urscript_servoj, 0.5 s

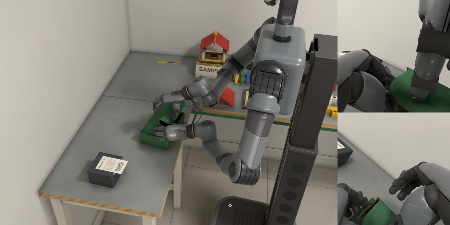R joints 30 27 -71 115 -16 -80 75, 480 57 176, 29 5 -95, 94 17 30, 55, tips 17 11 124, 27 83 125, 6 83 125, -16 83 121. L joints 2 34 -61 100 -65 -67 164, 492 89 108, 79 -38 -49, -55 -79 -28, 4, tips 18 -37 124, 25 -60 127, 6 -55 124, -13 -53 121. Torso joints 753. Base. Camera 81 1265 1152, 24 -76 -61, -96 -30 -1
servoj([0.5244, 0.4628, -1.2359, 2.0101, -0.2737, -1.4029, 1.3086]) # right
rq_move(108) # right
set_thumb([0.017, 0.011, 0.124]) # right
set_index([0.027, 0.083, 0.125]) # right
set_middle([0.006, 0.083, 0.125]) # right
set_ring([-0.016, 0.083, 0.121]) # right
servoj([0.0324, 0.6014, -1.0639, 1.7374, -1.1396, -1.1633, 2.8670]) # left
rq_move(245) # left
set_thumb([0.018, -0.037, 0.124]) # left
set_index([0.025, -0.060, 0.127]) # left
set_middle([0.006, -0.055, 0.124]) # left
set_ring([-0.013, -0.053, 0.121]) # left
set_torso([0.753])
set_base([0.000, 0.000, 0.0000])

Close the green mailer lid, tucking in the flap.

servoj([0.5238, 0.4636, -1.2366, 2.0094, -0.2761, -1.4009, 1.3103]) # right
rq_move(102) # right
set_thumb([0.017, 0.010, 0.124]) # right
set_index([0.026, 0.083, 0.125]) # right
set_middle([0.006, 0.082, 0.125]) # right
set_ring([-0.016, 0.082, 0.121]) # right
servoj([0.0336, 0.6014, -1.0642, 1.7367, -1.1387, -1.1618, 2.8653]) # left
rq_move(199) # left
set_thumb([0.017, -0.027, 0.124]) # left
set_index([0.026, -0.071, 0.125]) # left
set_middle([0.006, -0.066, 0.124]) # left
set_ring([-0.014, -0.064, 0.121]) # left
set_base([0.000, 0.000, -0.0005])
